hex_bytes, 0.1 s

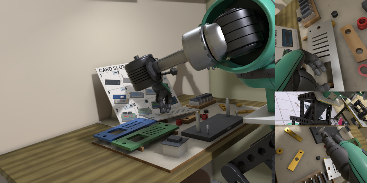R 377 174 1371, 1 100 -1, -10 -1 -100, 30, tips 56 104 74, 27 143 97, 5 153 102, -18 142 101, -40 123 85. L 93 315 1162, -14 97 -19, -55 -23 -80, 24, tips 15 -27 124, 24 -66 125, 6 -66 125, -10 -40 66, -22 -39 59. Base. Camera 1178, -2 18 98, 100 9 0

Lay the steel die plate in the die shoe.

800800800800800800AFA8008008008008008008008008008008008008008008008037E58138BB8077D8C0F800800800800800800800800800800800800800800800800800800
